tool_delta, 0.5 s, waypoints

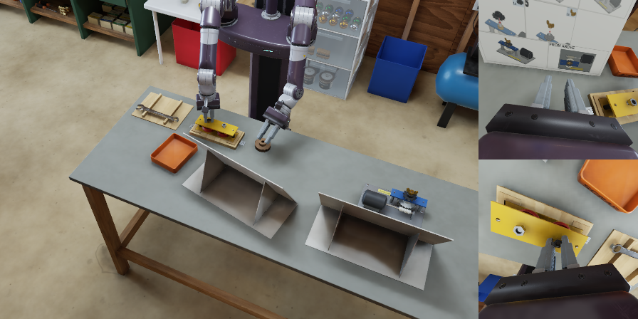R -116 1370 1402, 0 100 0, -99 0 -12, 16. L 110 1332 1253, -53 56 -64, -77 0 63, 28. Base. Camera 1452, 1 76 65, 100 -1 0

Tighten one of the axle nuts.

R501500500500501488511 L500500500 B500500500
